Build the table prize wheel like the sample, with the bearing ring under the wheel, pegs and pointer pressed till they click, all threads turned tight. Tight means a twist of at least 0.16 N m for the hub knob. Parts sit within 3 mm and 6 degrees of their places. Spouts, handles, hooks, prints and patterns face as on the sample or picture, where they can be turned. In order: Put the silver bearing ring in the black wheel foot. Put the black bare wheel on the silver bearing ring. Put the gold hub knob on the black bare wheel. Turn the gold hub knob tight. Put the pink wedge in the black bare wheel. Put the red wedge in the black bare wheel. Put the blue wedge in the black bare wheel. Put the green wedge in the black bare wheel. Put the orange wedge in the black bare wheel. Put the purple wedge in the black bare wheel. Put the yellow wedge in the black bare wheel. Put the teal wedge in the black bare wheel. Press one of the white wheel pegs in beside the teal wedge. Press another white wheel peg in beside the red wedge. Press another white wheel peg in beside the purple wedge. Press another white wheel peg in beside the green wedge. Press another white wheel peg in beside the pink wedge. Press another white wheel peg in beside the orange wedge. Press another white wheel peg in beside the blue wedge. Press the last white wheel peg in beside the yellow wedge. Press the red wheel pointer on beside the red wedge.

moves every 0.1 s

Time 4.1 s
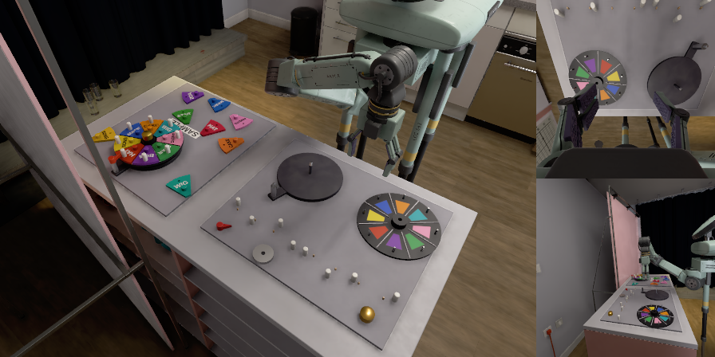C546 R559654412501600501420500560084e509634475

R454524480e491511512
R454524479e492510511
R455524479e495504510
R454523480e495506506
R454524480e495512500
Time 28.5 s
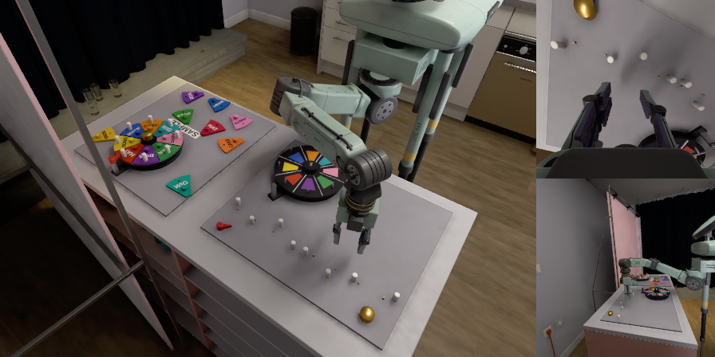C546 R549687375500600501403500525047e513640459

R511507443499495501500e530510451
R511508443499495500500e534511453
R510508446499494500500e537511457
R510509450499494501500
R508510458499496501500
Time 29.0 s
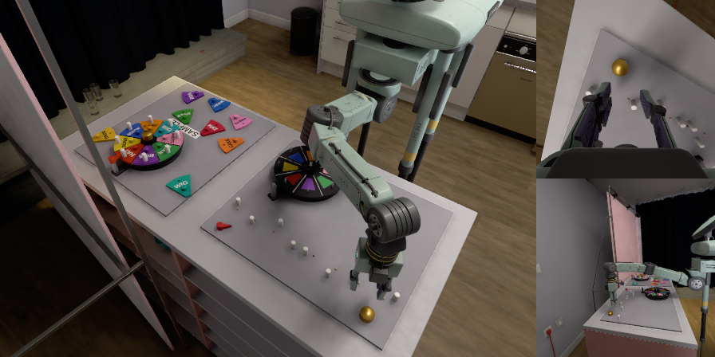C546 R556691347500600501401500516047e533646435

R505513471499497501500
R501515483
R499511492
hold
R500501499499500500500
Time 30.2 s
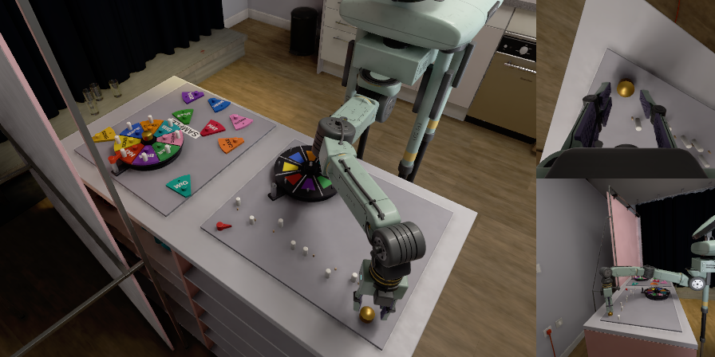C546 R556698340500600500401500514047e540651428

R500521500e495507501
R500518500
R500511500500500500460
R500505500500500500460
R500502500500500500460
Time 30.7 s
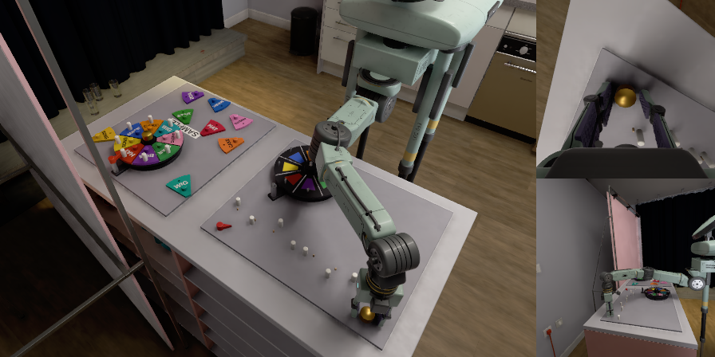C546 R556705340500600500401500514042e538654428

R500500500500500500460
R500500500500500500465
hold
hold
hold
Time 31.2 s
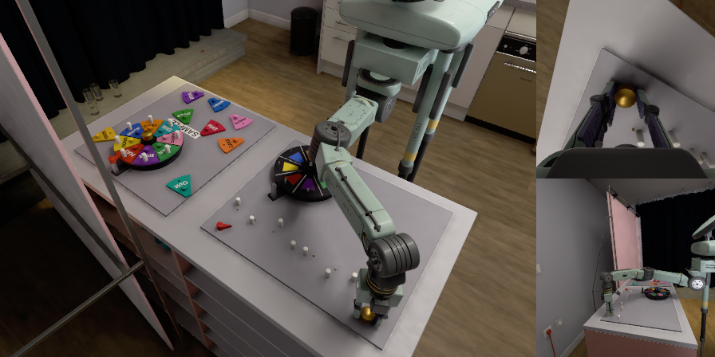C546 R556706340500600500401500514032e538654428

R500498501500499500500
R499489504500497500500
R497480510500492500500
R494476525500480500500
R492478541500467500500e465485532
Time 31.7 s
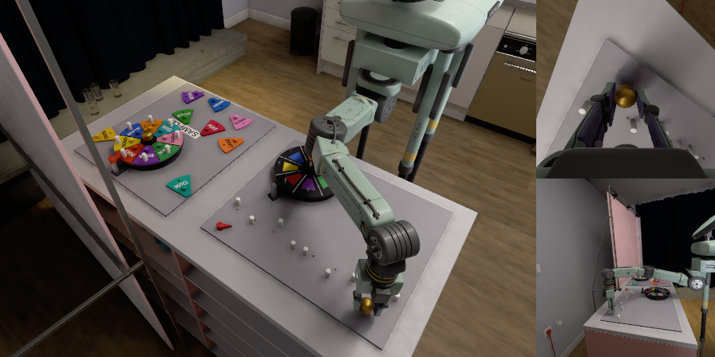C546 R555699345500600500400500499032e533651432

R489483550500460499500e460486540
R489488554501457499500
R489492554502457500500
R489493555501455500500e468501542
R489493554501456500500e471503543
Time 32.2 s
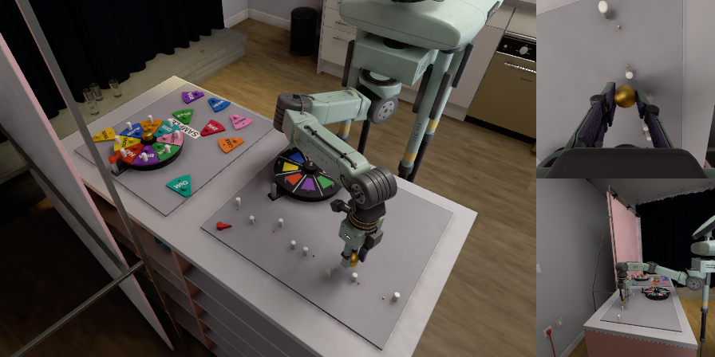C546 R549692372500600499428499431032e513647454

R488493555501456500500e473507544
R488494555502456500500e477507543
R488493555502456500500e482496548
R489493554501456499500e485496549
R489493553501456499500e488497550
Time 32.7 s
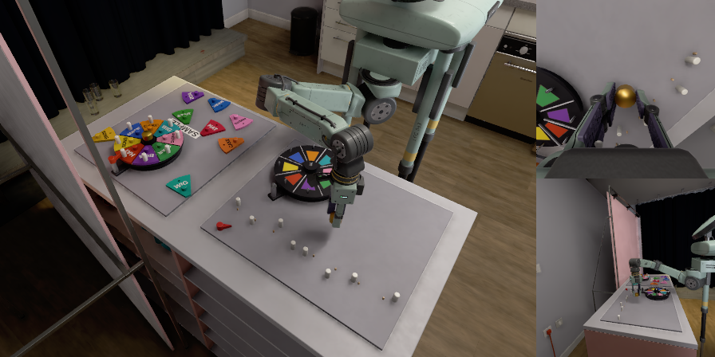C546 R543689401500600499499499400032e502648479

R489494554501455500500e491498552
R489493554501456500500e496493554
R489493554501457500500e499495555
R489493554501456500500e502496558
R489494553501456500500e506498559
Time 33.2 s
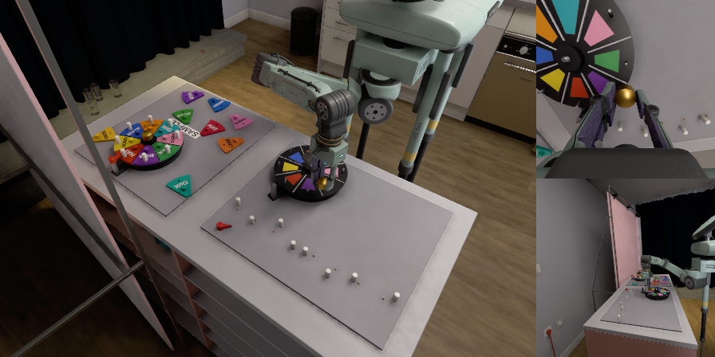C546 R536685429499600499571500429032e499646509

R489494553501457500500e511497559
R490496548501461499500e514499554
R491500541502466499500e512504546
R494506528501477500500e507511528
R496509516501486500500e502513516
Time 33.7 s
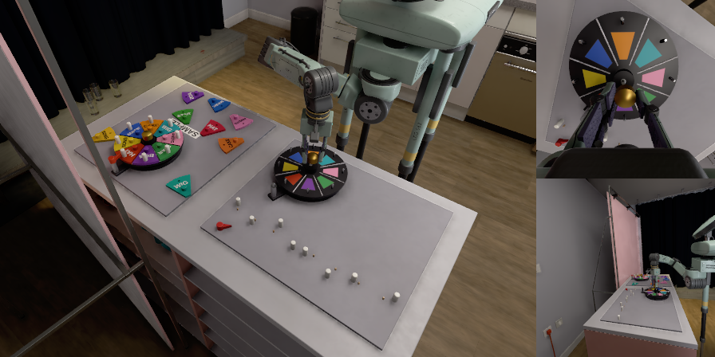C546 R531685452500600499599500486032e504648534

R498507508501493500500e500509507
hold
hold
R500500500500500500500
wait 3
R501503500
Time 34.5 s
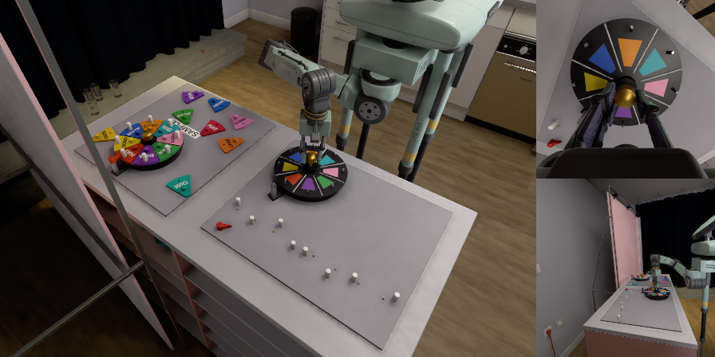C546 R531686454500600500600500492032e504651536

R501506500
R501507500
R501507500
R500507500
R500506499
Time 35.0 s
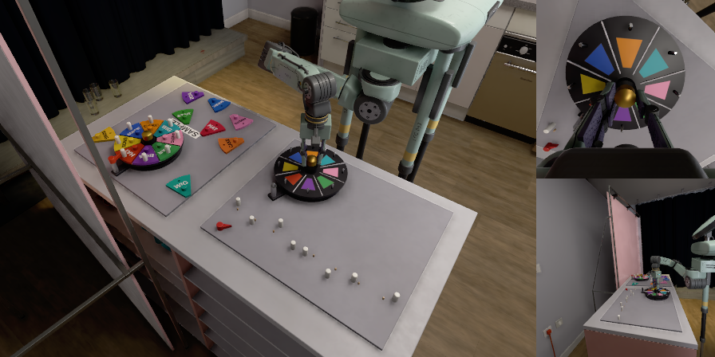C546 R531690454500600500600500492032e503653536

R500504500
R500502500
hold
hold
R500502500500513500500e504492504
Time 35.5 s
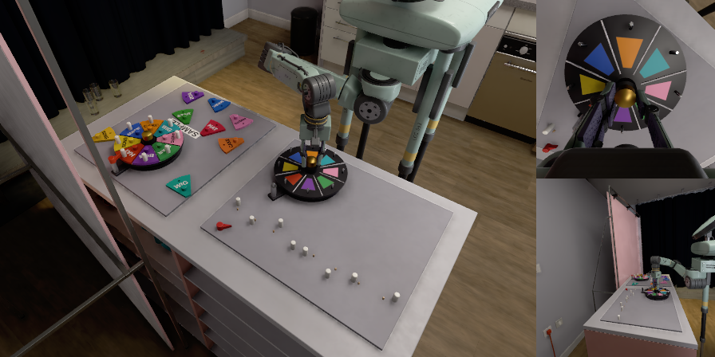C546 R531690454500600500599500490032e503653536

R500502500500527500500
R500502500500542500500e512476510
R500502500500553500500e517468511
R500502500500557500500
R500502500500558500500e510483505
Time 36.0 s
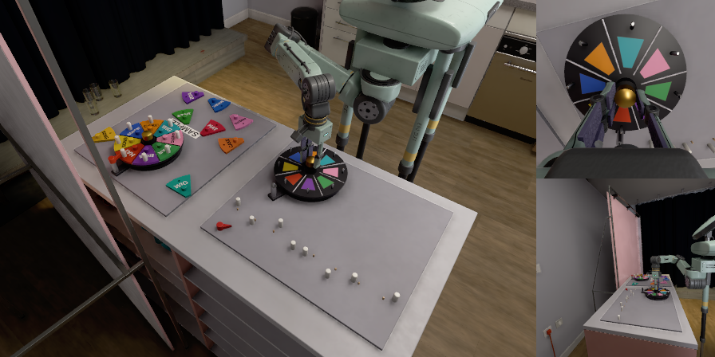C546 R531690454500600500559500419032e510641541

R500502500500558500500e501498501
R500502500500560500500e499502500
R500502500500559500500e502497501
R500502500500558500500e501498501
R500502500500559500500e498503499
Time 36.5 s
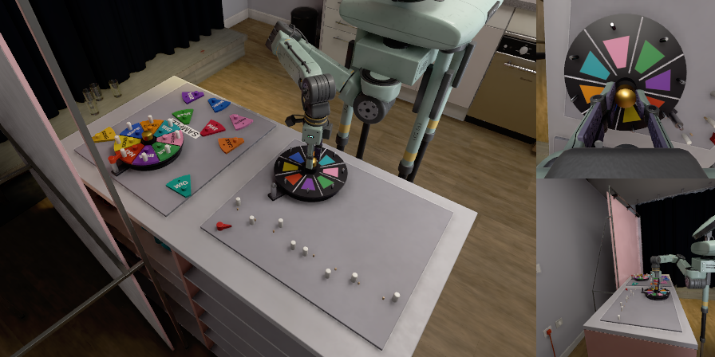C546 R531691454500600500458500409032e511639541

R501502500500558500500e498503499
R501502500500560500500e502497501
R501502500500560500500e501498501
R501502500500558500500e498503500
R501502500500558500500e498504500
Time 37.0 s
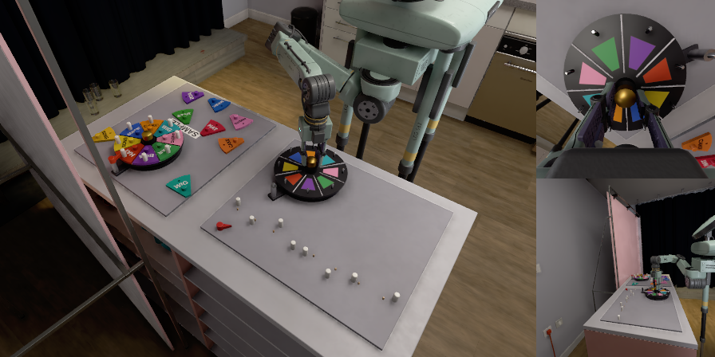C546 R531691454500600500400500492032e510639541

R501502500500559500500e502497501
R501502500500558500500e501498501
R501502500500560500500e498503500
R501502500500558500500e498504499
R501502500500559500500e501498501
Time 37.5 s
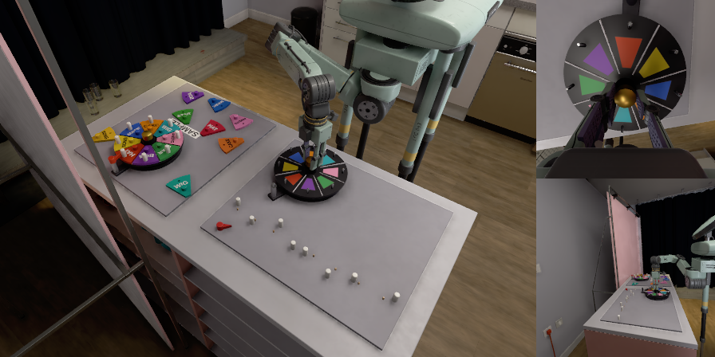C546 R531691454500600500445500583032e510639541

R501502500500559500500e501498501
R501502499500559500500e498503500
R501502499500558500500e498503499
R500502499500559500500e501498501
R500502500500557500500e501498501
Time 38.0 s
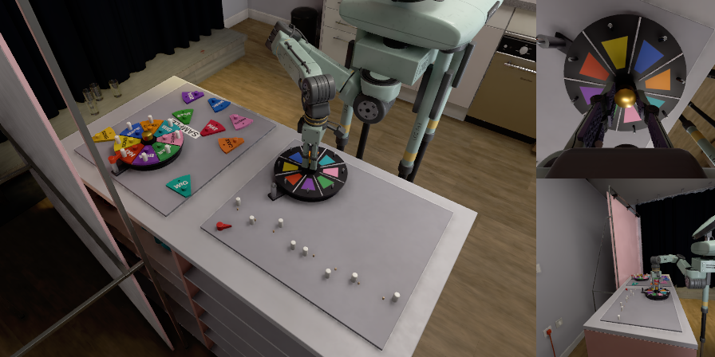C546 R531691454500600500545500589032e511639541

R500502500500549500500
R500502500500537500500e503495502
R500502500500521500500
R500502499500508500500
hold
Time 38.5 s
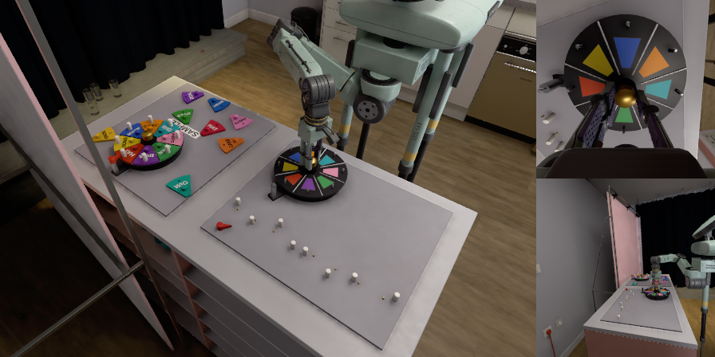C546 R531691454500600500579500561032e512637542

hold
R500502500500500500511
hold
hold
hold
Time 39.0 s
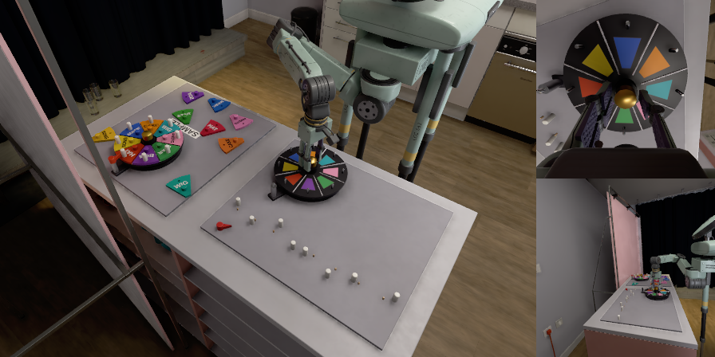C546 R531691454500600500579500561043e512637542

R500500500500498500500
R500500500500488500500
R500500500500475500500
R500500500500460500500
R500500500500449500500
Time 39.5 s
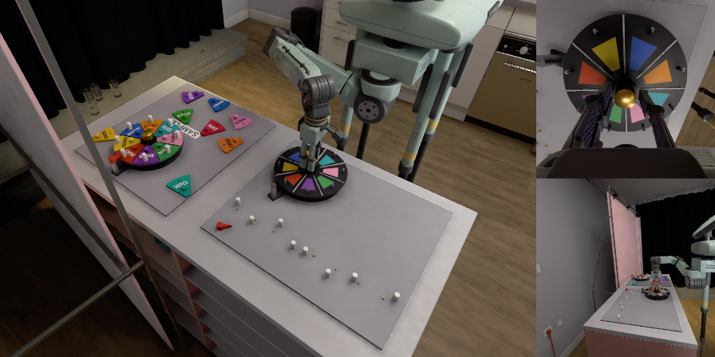C546 R531691454500600500546500589043e508643540

R500500500500444500500e491518494
R500500500500443500500e496509496
R500500500500444500500e498504498
R500501499500444500500e500499500
R500501500500445500500e503494501
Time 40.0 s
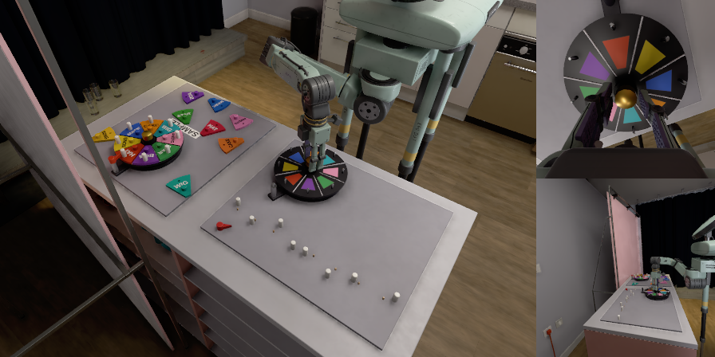C546 R531691454500600500448500585043e505649538

R500500500500444500500e500500499
R500499500500445500500e499501499
R500500500500444500500e500499500
R500500500500444500500e501498501
R500500500500443500500e500500500
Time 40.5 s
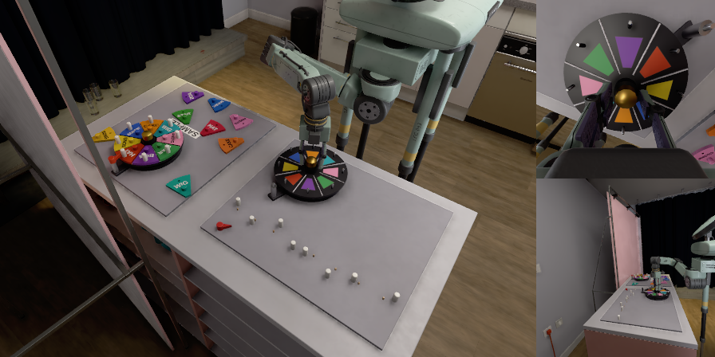C546 R531691454500600500400500501043e505649538

R500500500500445500500e500499500
R500500500500444500500e499501500
R500500500500443500500e499501500
R500500500500444500500e502496502
R500500500500443500500e500500500
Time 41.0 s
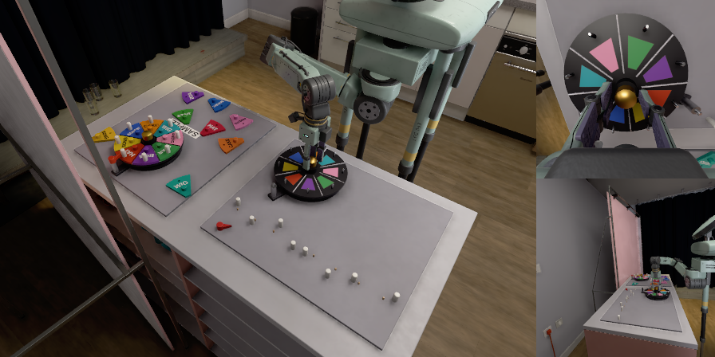C546 R531691454500600500448500415043e506648538

R500500500500444500500e498504500
R500500500499445500500e501500501
R500500500500445500500e499501500
R500500500500444500500e499502499
R500501499500443500500e500499501
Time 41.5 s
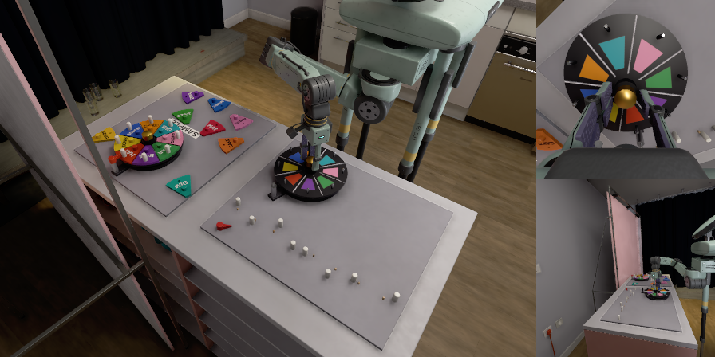C546 R531691454500600500545500411043e505649538

R500501500500445500500e502496502
R500500500500447500500e499502500
R500500500500454500500e500500501
R500500500500466500460e502496502
R500500501500480500460
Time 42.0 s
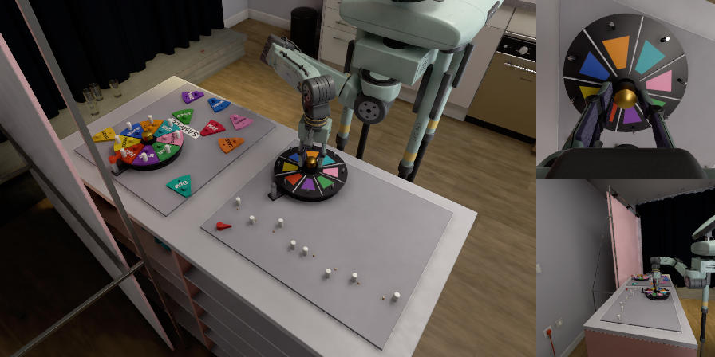C546 R531691454500600500595500470040e506648538

R500500500500493500460
R500500500500499500463
hold
hold
hold
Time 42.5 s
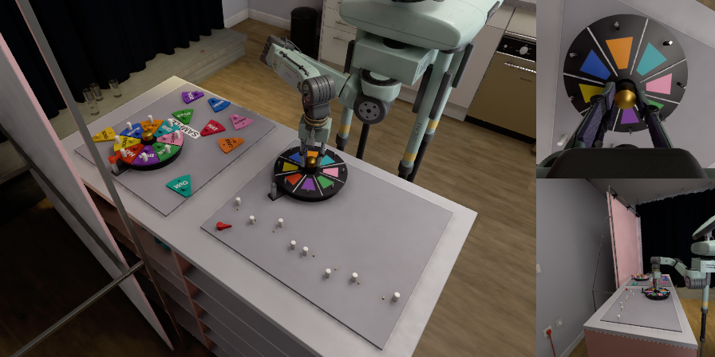C546 R531691454500600500596500473032e505649538

hold
R500500500500502500500
R500500500500513500500
R500500500500526500500e508484506
R500500500500540500500e514474508
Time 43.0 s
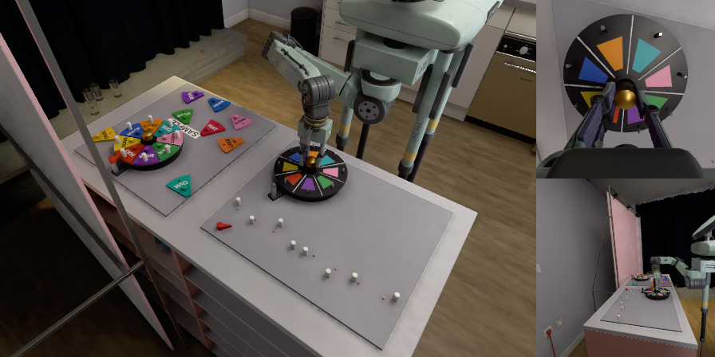C546 R531691454500600500586500449032e507646539

R500500500500550500500
R499500500500554500500e509484504
R499500500500555500500e501498500
R500500500500556500500e498504499
R500500500500556500500e499502499
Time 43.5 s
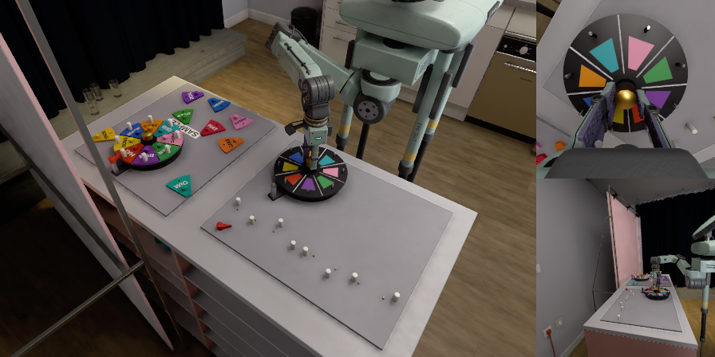C546 R531691454500600500505500400032e510639541

R500500500500555500500e500500500
R500500500500556500500e499502499
R500500501500556500500e498504499
R500500501500557500500e502497501
R500500501500556500500e502497500
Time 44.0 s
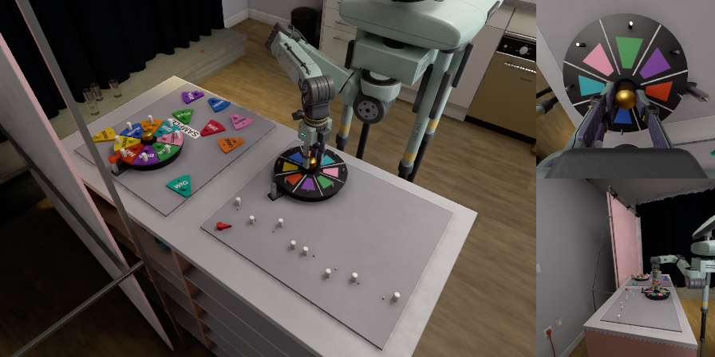C546 R531691453500600500418500443032e510639541

R500500501500555500500e500501500
R500500501500556500500e500500500
R500500501500556500500e501499500
R500500501500556500500e499502499
R501500501500556499500e498505499
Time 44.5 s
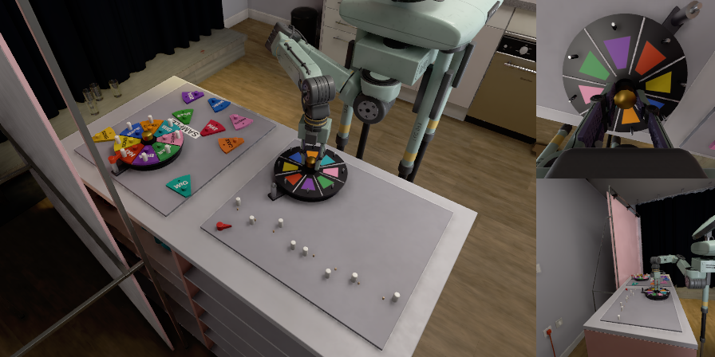C546 R531691454500600500409500541032e510640541

R501500501500556499500e502497500
R501500500500555500500e502496500
R501500500500556500500e500500500
R501500500500555499500e500501500
R501500500500557499500e500500500
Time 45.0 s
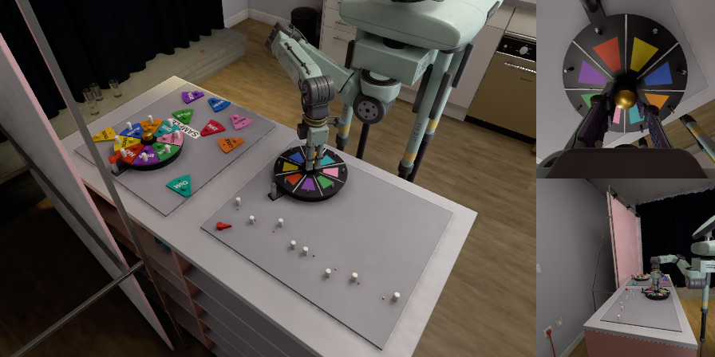C546 R531692454500600500485500599032e511639541

R501500500500555500500e498503499
R501500500500546500500e500500500
R501500500500534500500e501499501
R501500500500520500500
hold
